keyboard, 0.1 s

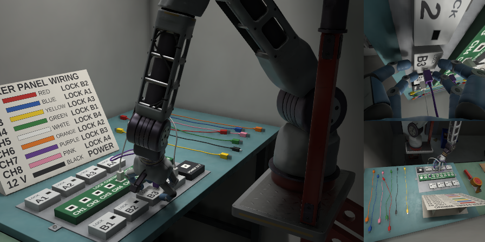R -65 508 976, 1 84 55, -90 -23 38, 47, tips 18 -31 131, 18 32 130, -18 25 147, -18 -21 146. Base. Camera 533, 0 31 95, 100 -1 0

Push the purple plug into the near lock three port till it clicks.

> a1 r6 w1 k1 l3 ring 0 -3 0
